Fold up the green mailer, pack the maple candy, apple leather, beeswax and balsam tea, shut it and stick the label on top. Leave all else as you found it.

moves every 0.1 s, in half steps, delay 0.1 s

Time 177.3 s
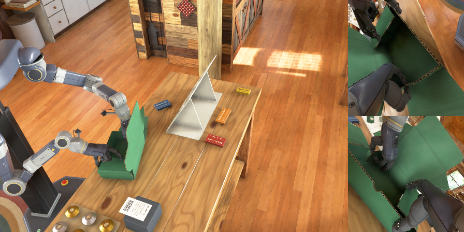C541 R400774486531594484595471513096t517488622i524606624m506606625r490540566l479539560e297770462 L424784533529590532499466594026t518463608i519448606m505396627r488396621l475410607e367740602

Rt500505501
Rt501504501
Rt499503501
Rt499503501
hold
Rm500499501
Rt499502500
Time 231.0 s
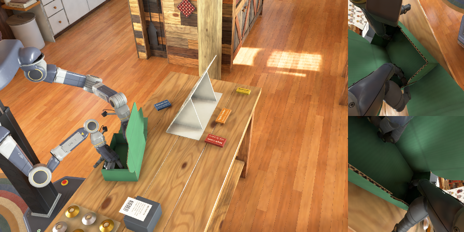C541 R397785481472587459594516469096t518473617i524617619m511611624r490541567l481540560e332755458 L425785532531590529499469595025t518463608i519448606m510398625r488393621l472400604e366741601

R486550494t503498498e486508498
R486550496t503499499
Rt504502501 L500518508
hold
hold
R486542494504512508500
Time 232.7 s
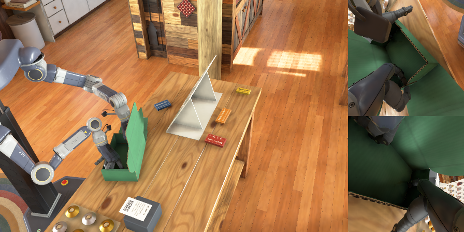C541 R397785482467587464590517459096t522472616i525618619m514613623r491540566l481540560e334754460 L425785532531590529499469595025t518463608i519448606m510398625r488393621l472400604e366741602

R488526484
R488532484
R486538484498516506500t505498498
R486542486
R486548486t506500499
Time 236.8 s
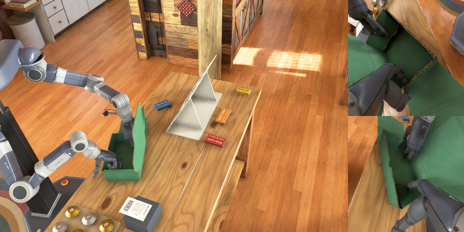C541 R399775474493596473579522558096t517482621i524609623m508609625r491540566l479540559e322752439 L425784532526590536501462593025t518463608i519448606m504398625r488393621l472400604e370737598

Rm500497500 Lm490484496
R498502500 Lm494486497
Lm500489498
R498500500 L498512504
hold
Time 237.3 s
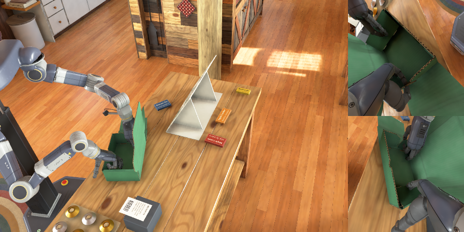C541 R399775474493596473579522558096t517482621i524609623m509607625r491540566l479540559e322753439 L426784533526590536501462593029t518463608i519448606m498390623r487393621l472400604e370737598

hold
R508498492498478506500t498514503i500489502m498490500l499499500
R516496484496456512500t498518503i500485502m498487500
R522498484494448512500t499516503i500485502m498487501
R526500489494448510500t500512501i500487500m499487501
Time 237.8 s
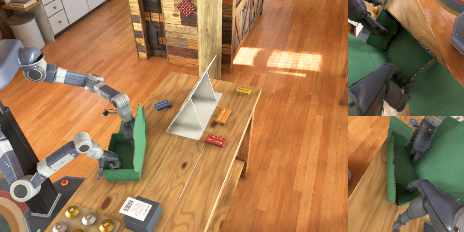C541 R402775471495595468559528575084t515497624i524594625m507597625r491540566l478539559e327747437 L426784533526589536500462593029t518463608i519448606m499390624r487393621l472400604e370737598

R528500491494448510500i500488500m499500501
R526500495494450510500i500490500m499503500
R522502498496456508500t500503498i500488500
R518502498496462506500t500510500i500501500
R510504500498476502500t500512500
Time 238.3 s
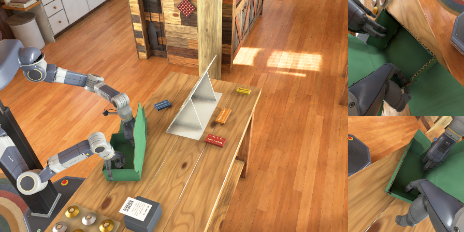C541 R409775470502593463519536592067t515507624i524582626m506597625r491540566l478539559e338738438 L426784533526589536500462593029t518463608i519448606m498390623r487393621l472400604e370737598

R504506502498490500500t500512500
R502508504498496500500t500510500
R502506504t500501500i499497500m500498500
R502506506498498500500t500501500i499495500m500496500r499500499l501500499
R500508506t500502499i499493500m500494500r499500498l501501498
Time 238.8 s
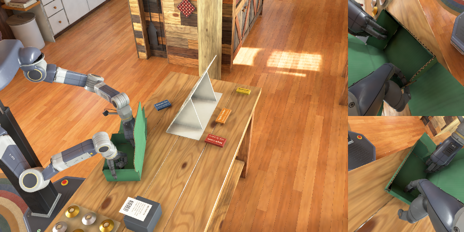C541 R410776471505592462513537592056t515518624i524584625m506595625r490540566l479539559e339737439 L426784533526589536500462593029t518463608i519448606m498390624r487393621l472400604e370737598

R500506506t500504499
R500506504t500504499i500495500m500496500r500501498
R502508504t500504500i500496500m500496500
R502508504498500500500i500496500
R500506504t500503500i500496500m500497500
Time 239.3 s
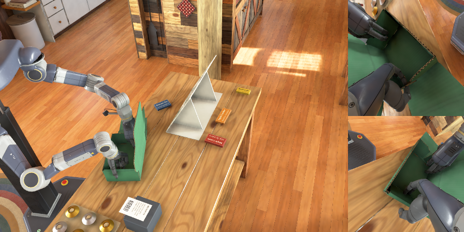C541 R411778473505592461513538592043t515524624i523577625m506588625r490541563l479540557e340738440 L426784533526589536500462593029t518463608i519448606m498390624r487393621l472400604e370737598

R500506504t500503500i500496500m500497500
R500506506t500503500i500496500m500497500
R500506506498500500500t500504500m500497500
R500506504i500497499m500497499
R500508504t500503499i500497499m500496499
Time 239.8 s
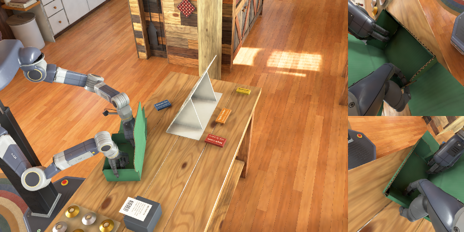C541 R411780474505592460513539591035t516528624i523572625m506584625r490541563l479540557e340738441 L426784533526589536500462593029t518463608i519448606m498390624r487393621l472400604e370737598

R502508506t500505499i500496500l500500499
R502506506t500506499m500497500r500500499
R500504504498500500500t500508498m500497500
R500502504t501510498i500497500m500497500r500500499l500500499
Rt501512497i500496499m500496499r500500498
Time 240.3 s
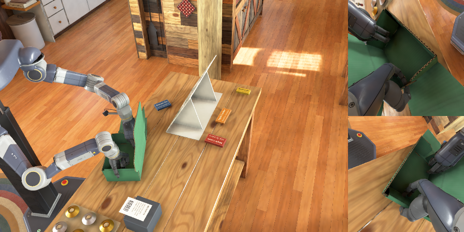C541 R411781474504591460513539591030t515529623i523569625m506579625r490541562l478540556e340738441 L426784533526589537500462593029t518463608i519448606m499390624r487393621l472400604e370737598

Rt501512497r500501498l500500498
Rt501513497i499495499m500497500r500501498
Rt501513497m500498500r500501498l501501498
Rr500501497l501501498
Rt501509498i500498499m500501500l501501498
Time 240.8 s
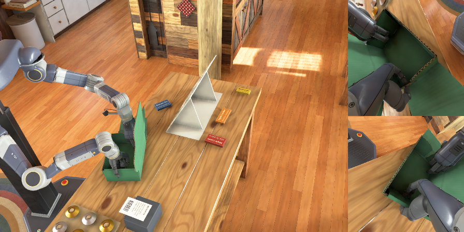C541 R411781474504591460513539591025t516531623i523567625m506575624r490542559l479541554e340738441 L426784533526589537500462593029t518463608i519448606m499390624r487393621l472400604e370737598

Rr500501498l500501498
R502502504500498500500t502518494i499494498m500497499l500500499 L496514504502500502500
R502502498t502519493i499493498m500495499r500500501l500500501 L496516504500500498500
R502502498500498500500t502520493i499492498m500494499 L496516506500500498500
Rt501518494i499491498 L496516506
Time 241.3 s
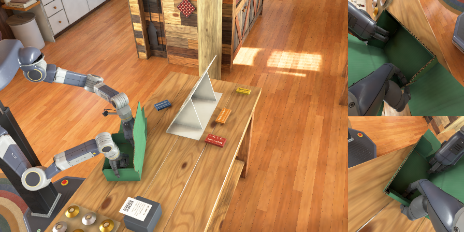C541 R411781473505592460512539591017t516536622i523566624m506571623r490542558l478541553e340738441 L425784533528590535499464593030t518463608i519448606m499388623r487393621l472400604e368739600

Rt501517494i499490498m500497500
R502500506t501519493i499489497m500497499
Rt501520492i499489497m500496499
Rt501522491i499489497m500496499
Rt501523491m500496499
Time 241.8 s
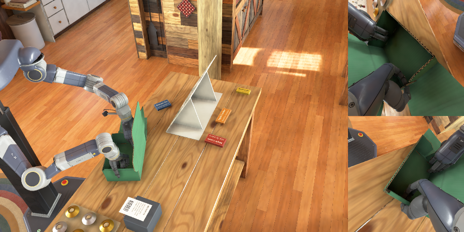C541 R411781472505591460512539591010t516538622i523561624m506566622r490542559l478541553e340738441 L425784533528590534499464593030t518463608i519448606m499388623r487393621l472400604e368739600

Rt502523490i499489497m500497499
Rt502524489i498488496m500496499
Rt502525489i498486496r500500499
Rt502526488i498485495m500496500l500500499
R500500504512498500500t502528487i498484494m500496499e494500492
R500500498526496499500t502529486
